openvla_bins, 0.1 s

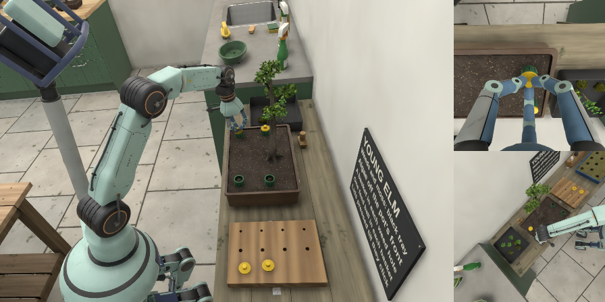R 46 -99 1247, 26 71 66, 53 -67 52, 8, tips 0 -13 146, 10 6 145, -10 5 145. Base. Camera 911, -12 -73 -68

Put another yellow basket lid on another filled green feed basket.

129 129 129 129 123 133 0 128 129 128 127 127 127 129 127 127 128 128 128
